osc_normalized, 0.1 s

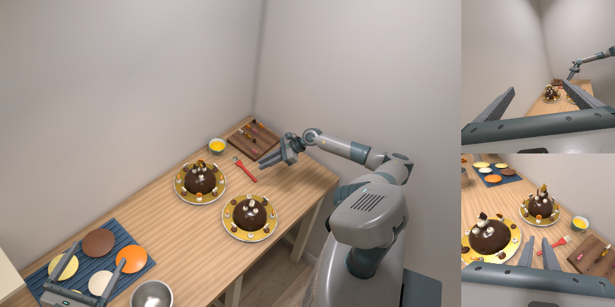R 437 -614 1023, 67 31 -67, 40 -91 -1, 20. L 684 133 1337, 11 -99 -7, -99 -10 -8, 128. Base. Camera 207 482 2342, 21 -63 -75, -93 -37 5

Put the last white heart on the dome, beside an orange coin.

[0.080, -0.119, -0.018, 0.000, 0.005, -0.113, 0.68, 0.000, 0.000, 0.000, 0.000, 0.000, 0.000, -1.00, 0.000, 0.000, 0.000]
